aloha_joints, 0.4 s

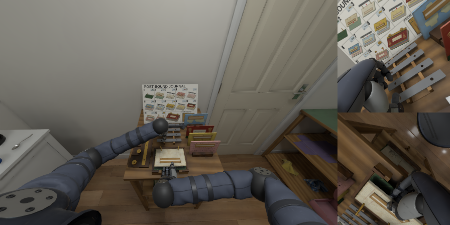R joints 59 0 -106 110 19 -98 -90, 399 97 60, 92 29 -27, -21 -23 -95, 0, tips 15 38 124, 21 52 126, 4 51 124, -13 49 121, -28 49 109. L joints 38 35 -48 109 15 -92 66, 562 198 83, 4 1 -100, -94 -34 -5, 15, tips 17 -25 106, 17 -68 108, 6 -43 74, -10 -40 66, -21 -39 59. Torso joints 758. Base. Camera 132 28 631, 74 25 -63, 32 -95 0
[0.666, 0.609, -0.836, 1.894, 0.261, -1.599, 1.156, 0.16, 0.017, -0.025, 0.106, 0.017, -0.068, 0.108, 0.006, -0.043, 0.074, -0.010, -0.040, 0.066, -0.021, -0.039, 0.059, 1.035, 0.008, -1.844, 1.921, 0.337, -1.708, -1.563, 0.00, 0.015, 0.038, 0.124, 0.021, 0.052, 0.126, 0.004, 0.051, 0.124, -0.013, 0.049, 0.121, -0.028, 0.049, 0.109, 0.758, 0.000, 0.000, 0.000]

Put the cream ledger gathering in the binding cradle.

[0.651, 0.531, -0.890, 1.802, 0.185, -1.548, 1.190, 0.16, 0.018, -0.025, 0.106, 0.017, -0.068, 0.108, 0.006, -0.043, 0.075, -0.010, -0.040, 0.065, -0.021, -0.039, 0.059, 1.034, 0.008, -1.846, 1.920, 0.335, -1.705, -1.563, 0.00, 0.016, 0.073, 0.105, 0.019, 0.024, 0.110, 0.004, 0.044, 0.120, -0.011, 0.044, 0.119, -0.028, 0.049, 0.109, 0.758, 0.000, 0.000, 0.000]
